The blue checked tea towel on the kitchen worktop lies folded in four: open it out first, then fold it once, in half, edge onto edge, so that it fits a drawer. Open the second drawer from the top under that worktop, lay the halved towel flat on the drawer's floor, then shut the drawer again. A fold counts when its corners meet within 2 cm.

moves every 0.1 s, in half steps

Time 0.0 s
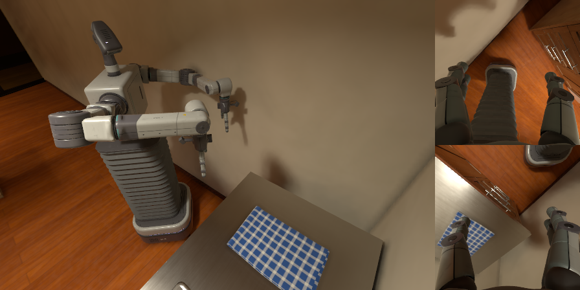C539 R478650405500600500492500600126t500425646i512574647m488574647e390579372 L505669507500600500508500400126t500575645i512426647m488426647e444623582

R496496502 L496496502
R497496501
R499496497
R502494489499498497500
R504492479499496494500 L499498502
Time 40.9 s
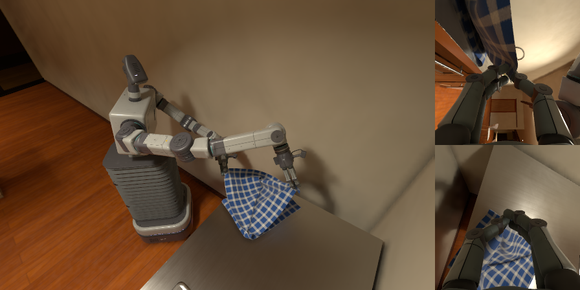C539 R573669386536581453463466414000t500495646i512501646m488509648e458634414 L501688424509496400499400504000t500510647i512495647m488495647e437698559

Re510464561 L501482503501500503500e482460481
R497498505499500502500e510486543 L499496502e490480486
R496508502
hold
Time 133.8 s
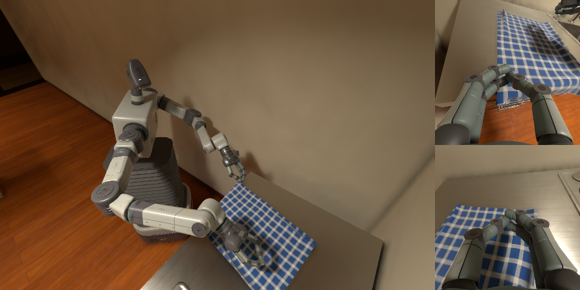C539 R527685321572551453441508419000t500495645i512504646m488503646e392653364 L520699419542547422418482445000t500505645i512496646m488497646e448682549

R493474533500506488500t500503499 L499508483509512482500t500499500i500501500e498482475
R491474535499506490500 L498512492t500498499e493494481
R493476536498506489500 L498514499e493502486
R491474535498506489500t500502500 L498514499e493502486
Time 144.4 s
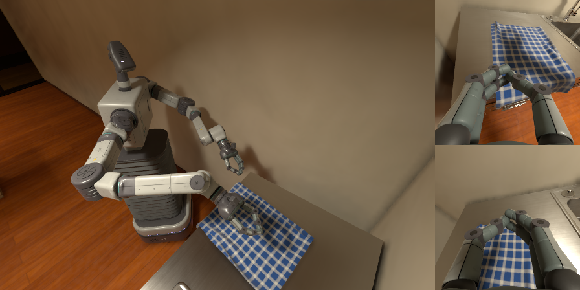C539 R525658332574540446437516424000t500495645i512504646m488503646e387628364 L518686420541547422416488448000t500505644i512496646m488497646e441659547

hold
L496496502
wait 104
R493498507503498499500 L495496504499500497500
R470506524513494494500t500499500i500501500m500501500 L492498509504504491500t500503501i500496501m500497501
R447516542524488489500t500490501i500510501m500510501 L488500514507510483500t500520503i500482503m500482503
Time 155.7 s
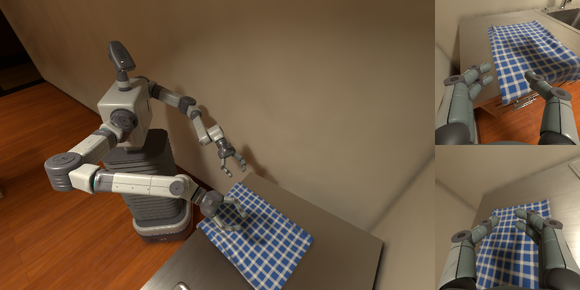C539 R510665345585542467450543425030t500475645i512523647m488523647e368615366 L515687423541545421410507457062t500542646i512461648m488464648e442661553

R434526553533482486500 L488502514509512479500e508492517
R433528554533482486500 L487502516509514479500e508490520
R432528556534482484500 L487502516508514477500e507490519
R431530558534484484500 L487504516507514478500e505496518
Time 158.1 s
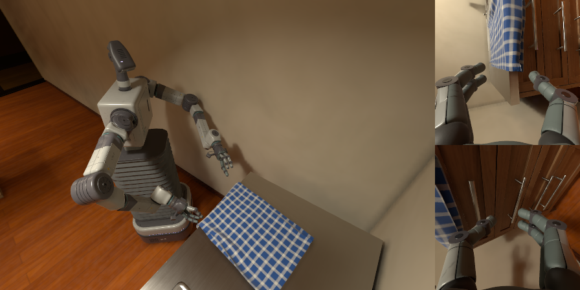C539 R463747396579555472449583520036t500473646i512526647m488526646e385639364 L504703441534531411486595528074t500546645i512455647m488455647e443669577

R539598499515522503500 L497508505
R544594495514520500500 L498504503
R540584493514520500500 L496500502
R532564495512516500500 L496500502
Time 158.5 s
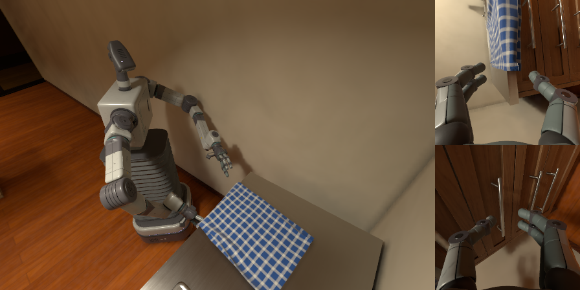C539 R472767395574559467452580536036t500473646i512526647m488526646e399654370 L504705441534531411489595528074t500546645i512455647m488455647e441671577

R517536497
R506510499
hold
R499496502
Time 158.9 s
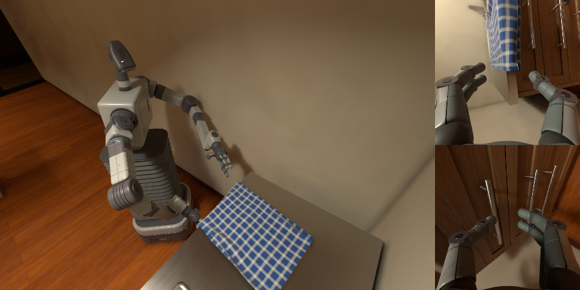C539 R474772394572560466453579540036t500473646i512526647m488526646e402657372 L504705441534530411489595528074t500546645i512455647m488455647e441671577

hold
hold
L500496500
L500496500
hold
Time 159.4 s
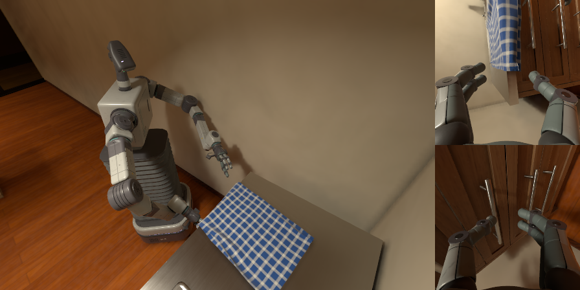C539 R474772395572560466453579540036t500473646i512526647m488526646e402657372 L504705441534530411489595528074t500546645i512455647m488455647e441671577

hold
R517494485
R535492468
R546496459
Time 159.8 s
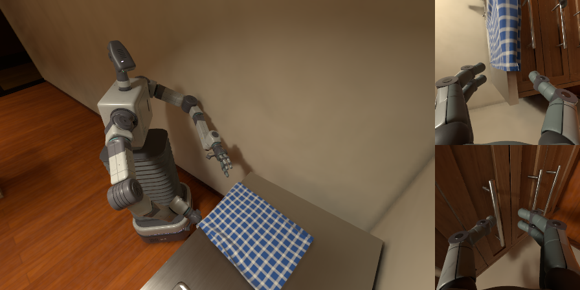C539 R478772391572560466453579540036t500473646i512526647m488526646e403657372 L504705441534530411489595528074t500546645i512455647m488455647e441671577

R541504462
R534508470
R527510477
R515506488
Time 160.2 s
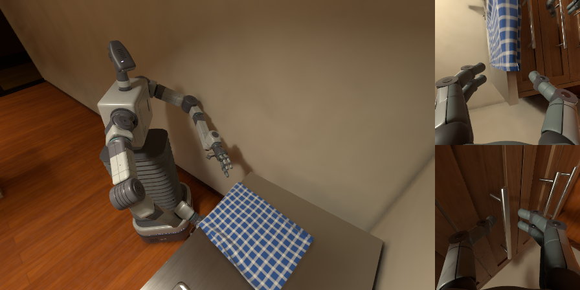C539 R486774385572560466453579540036t500473646i512526647m488526646e404658373 L504705441534531411489595528074t500546645i512455647m488455647e441671577

R505500496
hold
hold
Rt500503500i500497500m500498500
Rt500505500i500495500m500495500
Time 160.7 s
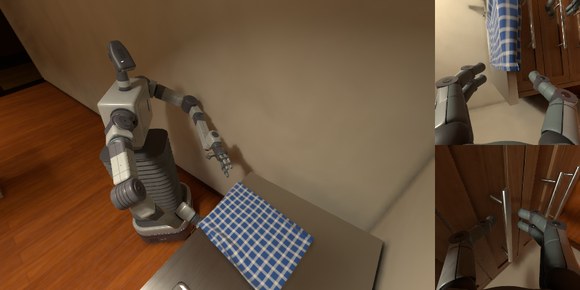C539 R486774384572560466453579540035t500473646i512525647m488525646e405658373 L504705441534530411489595528074t500546645i512455647m488455647e441671577

Rt500505500i500495500
Rt500505500i500495500m500495500
Rt500505500i500495500m500495500
Rt500505500i500495500m500495500
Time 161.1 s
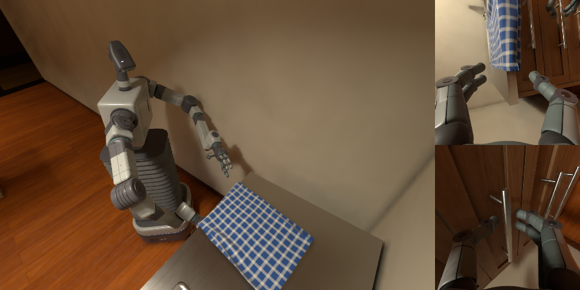C539 R486774384572560466453579540023t500480646i512519647m488519646e405658373 L504705441534530411489595528074t500546645i512455647m488455647e441671577

Rt500505500i500495500m500495500
Rt500505500i500495500m500495500
Rt500505500i500495500m500495500
Rt500505500i500495500m500495500
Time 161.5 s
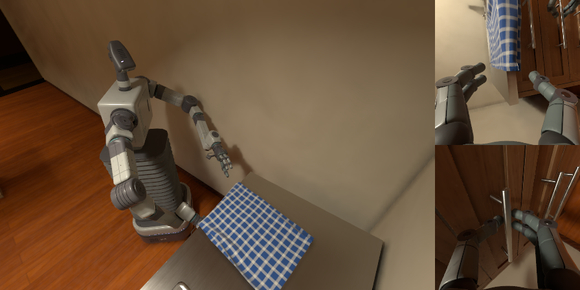C539 R486774384572560466453579540011t500486646i512513647m488514647e405658373 L504705441534530411489595528074t500546645i512455647m488455647e441671577

Rt500505500i500495500m500495500
Rt500505500i500495500m500495500
Rt500505500i500495500m500495500
Rt500501500i500497500m500499500
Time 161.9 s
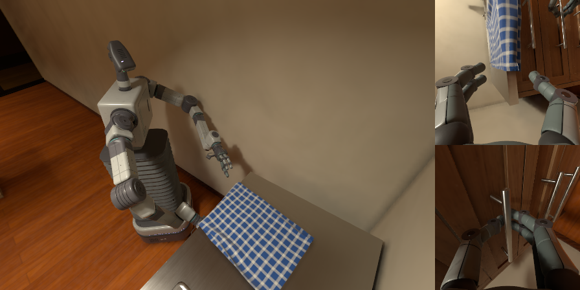C539 R486774384572560466453579540001t500491646i512508647m488509647e405658373 L504705441534530411489595528074t500546645i512455647m488455647e441671577

Rt500510495i500494497m500492496
Rt500519489i500488493m500485492
Rt500525484i500483490m500480489
Rt500522486i500485492
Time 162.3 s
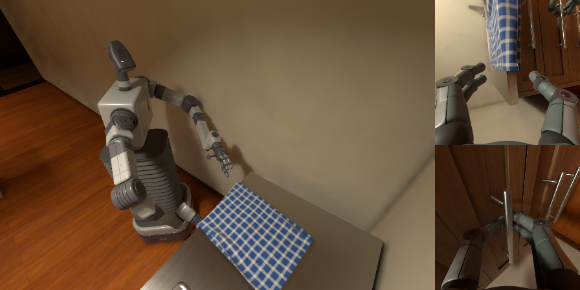C539 R487774383572560465453579540000t500496643i512503644m488507646e405658373 L504705441534531411489595528074t500546645i512455647m488455647e441671577

Rt500520488m500482491
hold
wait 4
R489494510
R480494516502500501500
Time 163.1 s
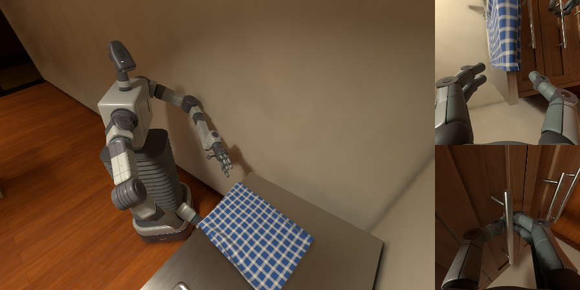C539 R487775383572560465453579540000t500497643i512502644m488506645e405658373 L504705441534531411489595528074t500546645i512455647m488455647e441671577

R468494527505500503500i500486493m500482491
R454494541508498503500
R438494555509496504500t500521487m500483491
R423492567509494504500m500483491
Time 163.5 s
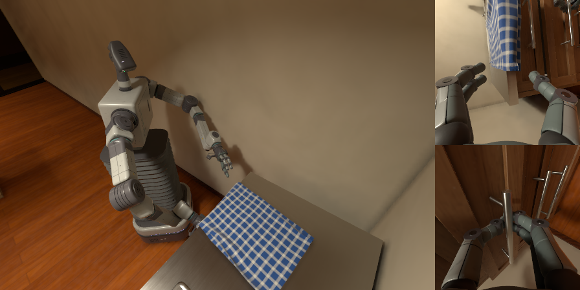C539 R481775389571563468451576543000t500497643i512501644m488504645e403657372 L504705441534531411489595528074t500546645i512455647m488455647e441671577

R418492571510496507500
R413492575513496506500t500519488i500486493e486492493
R412492576513494506500e489494495
R410492580513494506500e491498496
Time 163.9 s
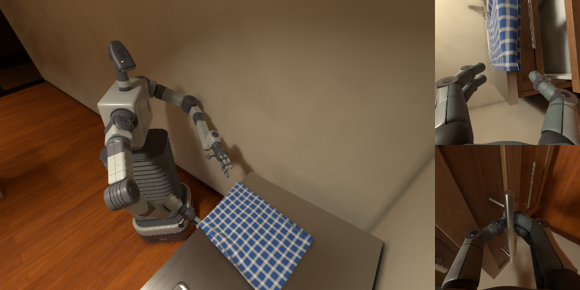C539 R464775403569568476447571546000t500499643i512501644m488505646e400656370 L504705441534531411489595528074t500546645i512455647m488455647e441671577

R409492581514494507500m500482491
R410492580514496507500t500519488
R409490581514496507500i500485492
R409490581516496508500
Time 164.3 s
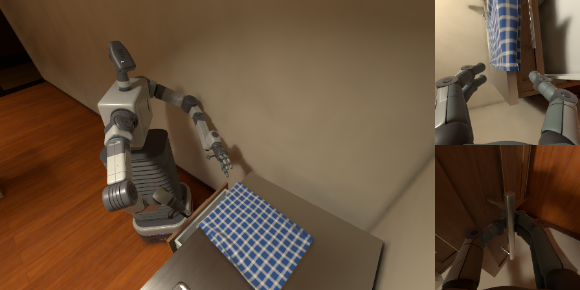C539 R446775418566574484441563551000t500499643i512501644m488505646e398657370 L504705441534531411489595528074t500546645i512455647m488455647e441671577

R410490582518496509500m500481490
R410490582518496509500
R410490582518496509500
R411490581518496509500
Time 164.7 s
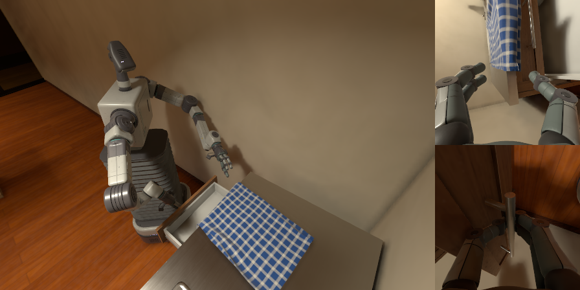C539 R429775433561579494436553556000t500499642i512501644m488506647e397661371 L504705441534531411489595528074t500546645i512455647m488455647e441671577

R410490582518496509500
R413488582518496509500e477532509
R413488582518496509500
R420488574516496508500
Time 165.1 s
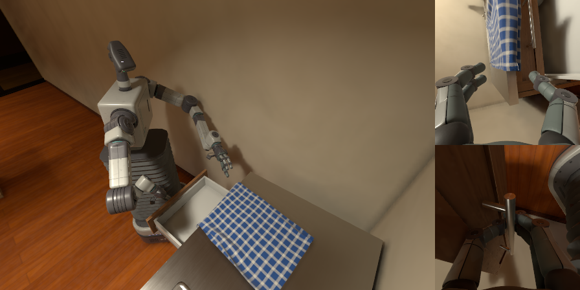C539 R411776448555584504431542559000t500500642i512501644m488506647e393669374 L504705441534531411489595528074t500546645i512455647m488455647e441671577

R436488561514498507500
R452488548513498506500t500519488m500480489
R462488540513498506500
R478488526t500520487
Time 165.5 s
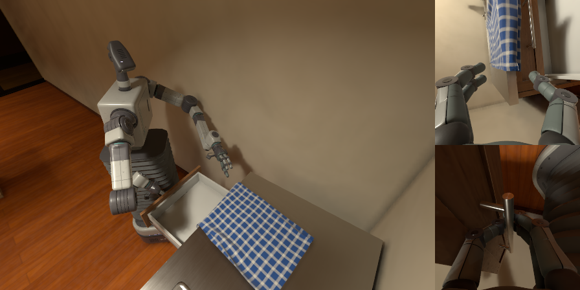C539 R401775457552585508430537561000t500498644i512501644m488506647e392675377 L504705441534531411489595528074t500546645i512455647m488455647e441671577

Rm500480488
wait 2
Rt500511494i500492497m500489495
Rt500499500i500499500m500499500
Ri500501500m500501500
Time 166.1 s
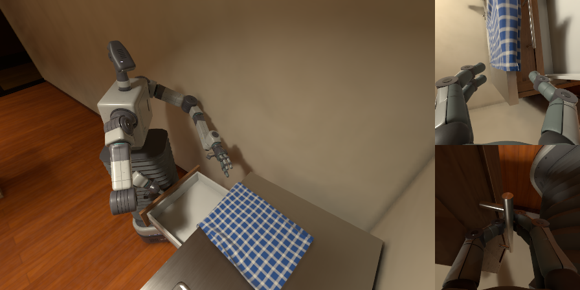C539 R399775458552585509430536561000t500497644i512502645m488507648e392675377 L504705441534531411489595528074t500546645i512455647m488455647e441671577

Rt500499499i500501499m500501499
Rt500500499i500502499m500501499
Rt500499499i500503500m500501499
Rt500492499i500510501m500507498
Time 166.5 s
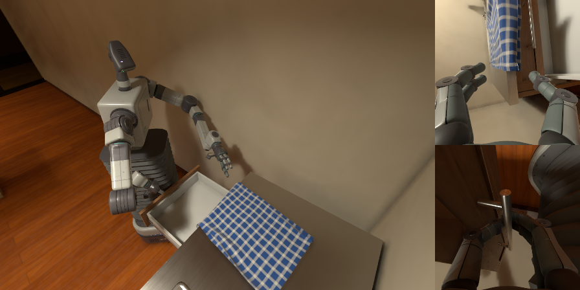C539 R399775459551585511429534562000t500493646i512504644m488511648e392675377 L504705441534530411489595528074t500546645i512455647m488455647e441671577

Rt500484499i500516502m500512498
Rt500482498i500514501m500512498
Rt500484499i500510501m500507500
Rt500489499m500502500
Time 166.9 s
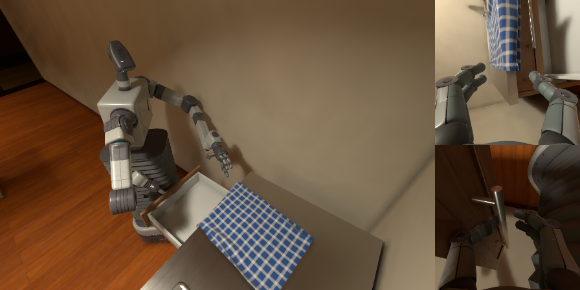C539 R399774460551585512429534562027t500476644i512519646m488522646e392675377 L504705441534530411489595528074t500546645i512455647m488455647e441671577

Rt500493500
R501498498
Rt500499501
Rt500500501
Rt500502501
Rt500503501
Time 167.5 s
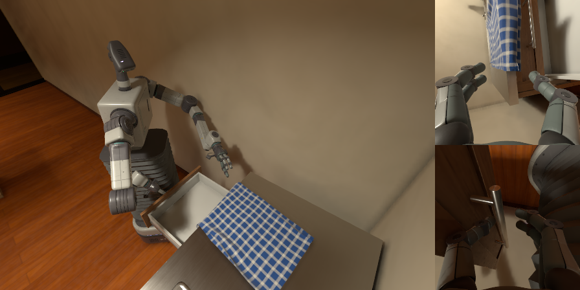C539 R399774460551585512429534562033t500471645i512521646m488522646e392674376 L504705441534530411489595528074t500546645i512455647m488455647e441671577

Rt500504501
Rt500504500
Rt500504500
hold
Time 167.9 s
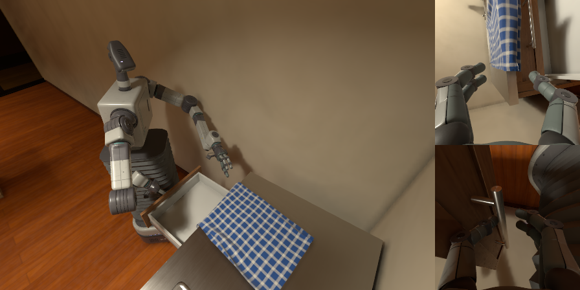C539 R400774459551585512429534562028t500477645i512521646m488522646e392674376 L504705441534530411489595528074t500546645i512455647m488455647e441671577

hold
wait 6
R493488500
R482472498
R476452494
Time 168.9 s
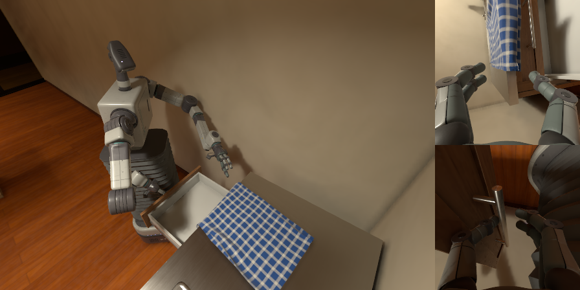C539 R398772459551585512429534562027t500477646i512521646m488522646e391673375 L504705441534530411489595528074t500546645i512455647m488455647e441671577

R472434489
R479422484502498497500e469440468
R490416479504496491500
R500414474505496489500
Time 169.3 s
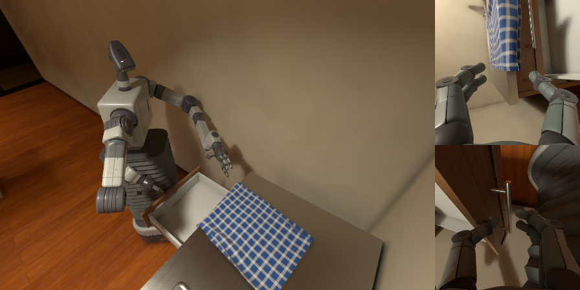C539 R394757456553584514429535561027t500477646i512521646m488522646e386662369 L504705441534530411489595528074t500546645i512455647m488455647e441671577

R507412471505496489500
R508430477504498491500
R504464491
hold
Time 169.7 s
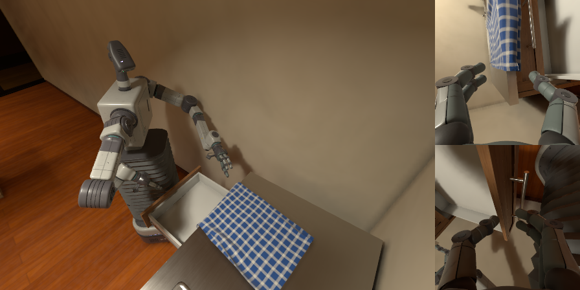C539 R396744451557580516430537561027t500477646i512521646m488522646e382647365 L504705441534530411489595528074t500546645i512455647m488455647e441671577

hold
hold
hold
R506486480490490493500t500497500i500504500m500502500
R515472459478482486500t500491500i500509500m500508500
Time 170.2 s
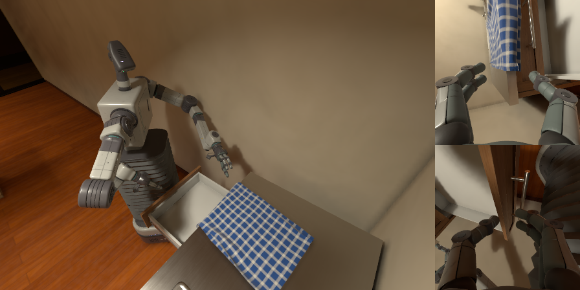C539 R396743450558580516429540559028t500477646i512522646m488522646e382645365 L504705441534530411489595528074t500546645i512455647m488455647e441671577

R519464445472478481500t500486500i500514500m500513500
R521464447472478481500t500483500i500517500m500517500
R521464447473478482500t500482500i500518500m500518500
R520464448473478482500t500482500i500518500m500519500
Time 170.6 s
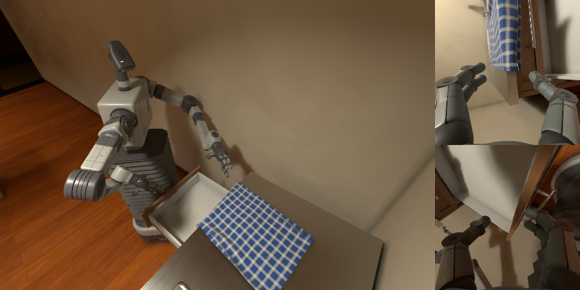C539 R401736438566575511428558538064t500459646i512540647m488540647e378631363 L504705441534530411489595528074t500546645i512455647m488455647e441671577

R518466447472478481500t500485500i500516500m500516500
R520466448472480481500
R522468448472480481500
R525470447473480482500e479442510
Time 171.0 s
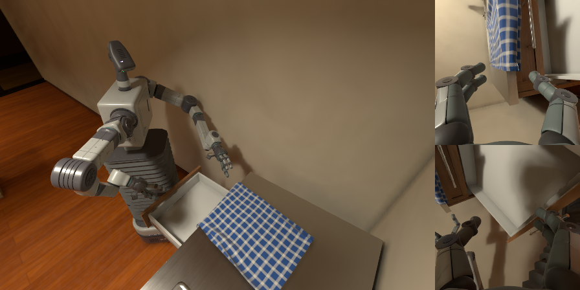C539 R406730427573568507432572514094t500444646i512555647m488555647e375618365 L504705441534530411489595528074t500546645i512455647m488455647e441671577

R529472445474484481500
R534472444477492480500
R546474441485506476500
R556476436491518473500
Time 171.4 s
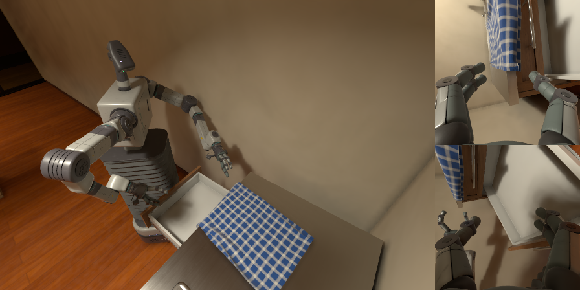C539 R414724415582557501443582498094t500444646i512555647m488555647e372611366 L504705441534530411489595528074t500546645i512455647m488455647e441671577

R562482435495524471500
R567484434494526470500
R569484435494528470500
R570484436495528471500
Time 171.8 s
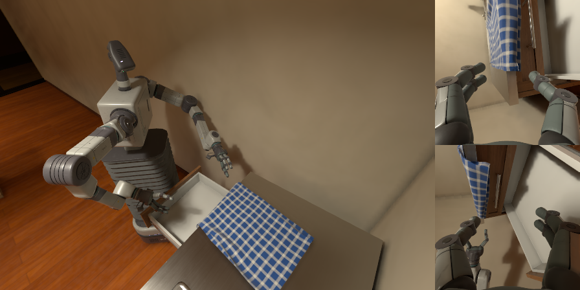C539 R428721401591539484461592503094t500444646i512555647m488555647e372616365 L504705441534531411489595528074t500546645i512455647m488455647e441671577

R568486437495526471500
R568486437495526471500
R559486446496524473500
R550488456495520478500
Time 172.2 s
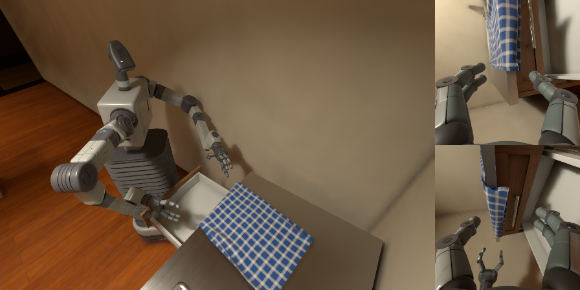C539 R442718387592520467481598506094t500444646i512555647m488555647e375624364 L504705441534531411489595528074t500546645i512455647m488455647e441671577

R529492474497512486500
R509494489
hold
hold
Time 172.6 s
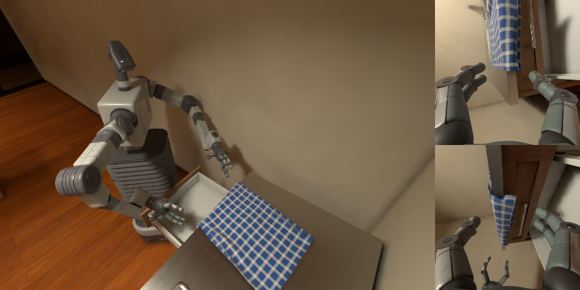C539 R446717383591514462487599506094t500444646i512555647m488555647e376626364 L504705441534530411489595528074t500546645i512455647m488455647e441671577

hold
hold
L497500501
R498496503e493502500 L497508501e504508498
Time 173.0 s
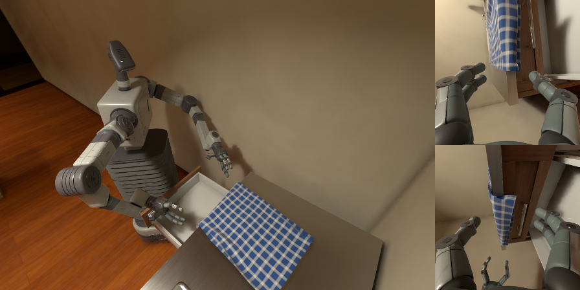C539 R446717383591514462487599506094t500444646i512555647m488555647e376626364 L504705441534531411489595528074t500546645i512455647m488455647e441671577

Re491502503 L499518502e507520500
Re491500503 L498528503e509534504
R499492502e491496506 L499528502e509542504
Re492496509 L499532502e509548504
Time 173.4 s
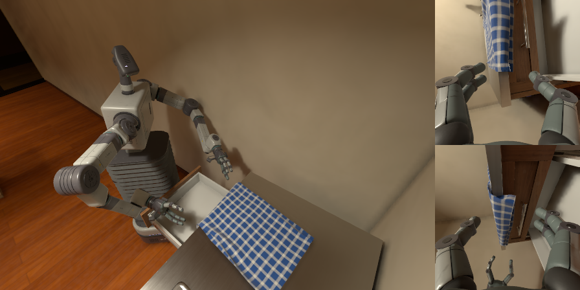C539 R446717384591514462487599506094t500444646i512555647m488555647e374626364 L504712441534531411489595528074t500546645i512455647m488455647e443678578

Re493498510 L496534502500502500500e510552507
Re495498511 L498530503e508550505
R499496502e497498512 L497526501500500500500e508548503
R497498501e499500509 L497518501e504540501
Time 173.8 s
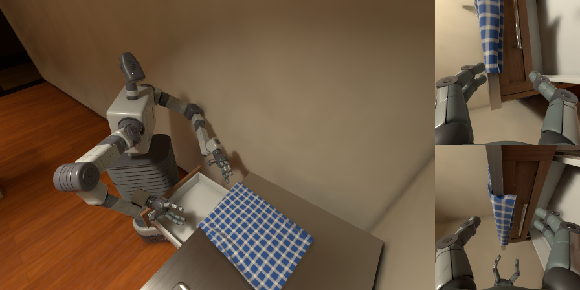C539 R446717383591514462487599506094t500444646i512555647m488555647e373625367 L504719441534531411489595528074t500546645i512455647m488455647e444688579

Re500502507 L497510501e503532499
Le498516499
hold
L496496502
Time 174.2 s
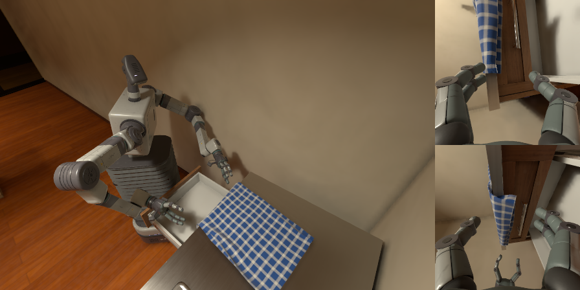C539 R446717383591514462487599506094t500444646i512555647m488555647e373625368 L504719441534531411489595528074t500546645i512455647m488455647e444693580

hold
hold
R519498489497490491500t500498500i500502500m500502500 L509490489492498495500
R536500474493480478500t500492500i500507500m500507500 L520482477482498491500
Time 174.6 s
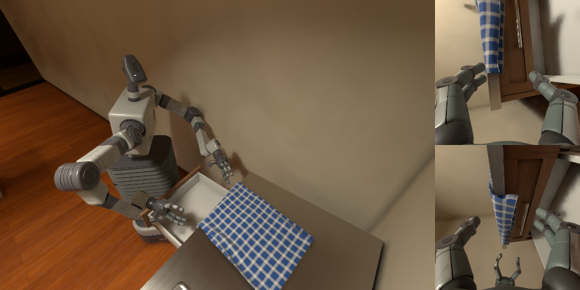C539 R448717382594509466491600504097t500443646i512556647m488556647e373626367 L506719439535527410491596525074t500546645i512455647m488455647e443694578

R546502463491476473500i500507500m500507500 L524480468478498490500
R548502462493476474500 L525478466478498490500
R552498467493482481500 L523482465483498493500
R556496470496490488500m500501500 L521484464489498495500
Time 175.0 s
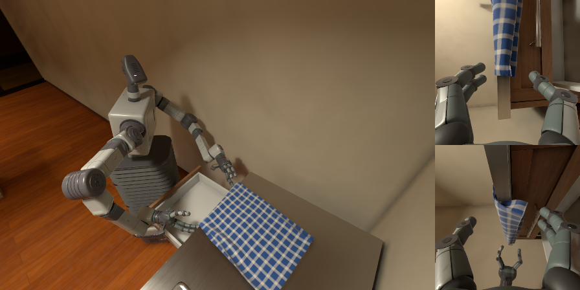C539 R459718374598493480507600498109t500436646i512562647m488562647e377633366 L511715432537513408496599512074t500546645i512455647m488455647e438701568

R556494472499496494500 L522488459494498498500
R554496476 L520492458
R548496479 L518494462
R538496482 L513494473
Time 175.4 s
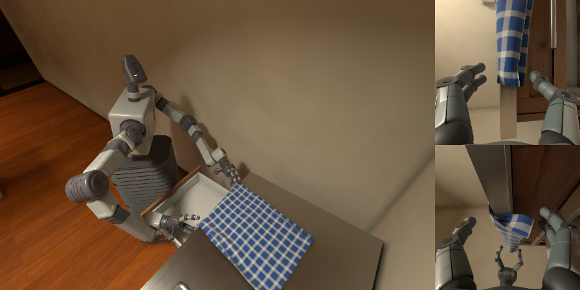C539 R470718369598491481509600499110t500436646i512562647m488563647e379635365 L515714423537511408496599510074t500546645i512455647m488455647e437698556

R520496492 L507496486
R506496499
hold
hold
